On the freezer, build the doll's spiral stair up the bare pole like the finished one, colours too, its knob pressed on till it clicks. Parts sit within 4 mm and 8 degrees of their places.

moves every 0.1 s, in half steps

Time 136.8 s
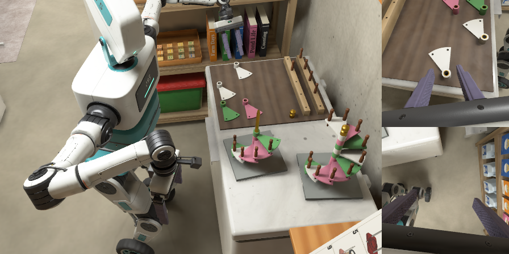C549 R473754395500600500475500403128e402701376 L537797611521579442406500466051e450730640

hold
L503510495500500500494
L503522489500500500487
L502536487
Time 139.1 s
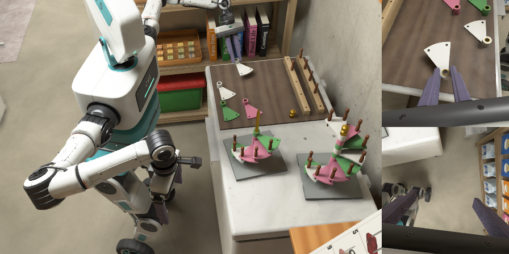C549 R473753395500600500475500403128e402701376 L538800605521579443406500465023e450730640

L507460417500490500500
L509456408498488499500
L508456404498486499500e499504502
L506454405498482501500
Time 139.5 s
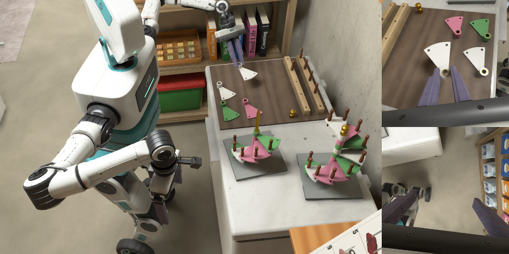C549 R473753395500600500475500403128e402701376 L540791585527579445410500457023e449729641

L508450406498480501500
L507452409498480501500
L507450409500478500500
L508446410500476500500
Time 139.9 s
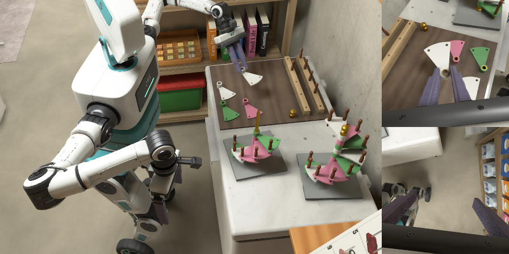C549 R473754395500600500475500403128e402701376 L541780565535579450418501443023e454729640

L508444410498474501500
L506446413498472501500
L506446413498470501500
L506444413498470501500
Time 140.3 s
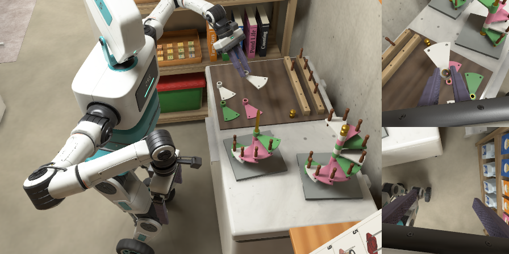C549 R473754395500600500475500403128e402701376 L542768546545579458431501428023e471730635

L506446413498470501500e613484438
L506446411498472501500e615468421
L506448411498472501500
L505452409500474500500
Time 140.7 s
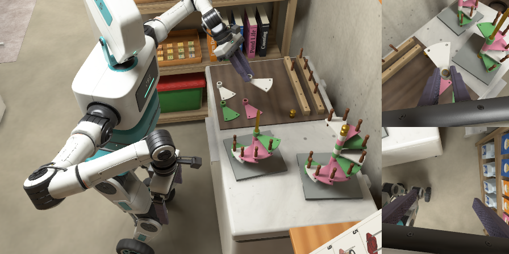C549 R473754395500600500475500403128e402701376 L544756526552579468448500415023e496724619

L504456407500476500500
L506458405499478498500
L505462403498482499500
L505464401498484501500
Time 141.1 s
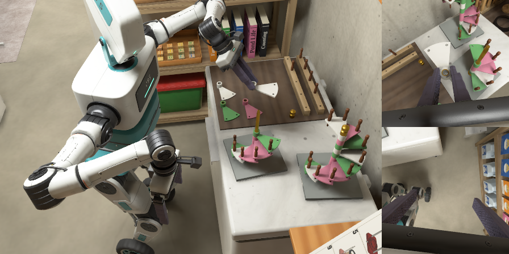C549 R473754395500600500475500403128e402701376 L545747506557579477463500407023e512715593

L505468401500486500500
L505474401499488498500
L504480407499492498500
L505486422498494499500
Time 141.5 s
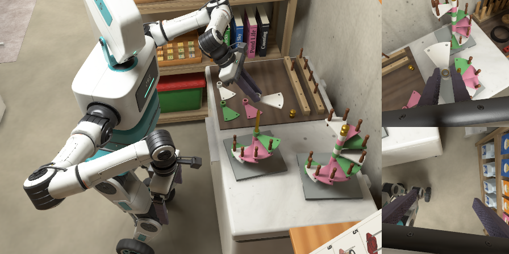C549 R473754395500600500475500403128e402701376 L546741484559579484472501404023e516707567

L505496451e496486451
L502508477
hold
hold
